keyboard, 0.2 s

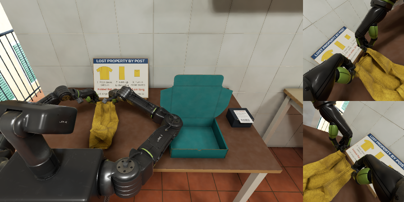R -245 642 842, -17 95 25, -53 -30 79, 0, tips 13 51 120, 22 57 126, 3 56 125, -13 50 122, -28 53 109. L -361 638 842, 17 95 25, -56 30 -77, 0, tips 14 -50 120, 20 -58 125, 4 -53 123, -13 -52 122, -28 -53 109. Base. Camera 1572, 0 60 80, 100 1 0

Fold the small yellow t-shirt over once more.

R> a1 r6 s13 i2 e1 j2 L> r6 s13 i2 q1 l2
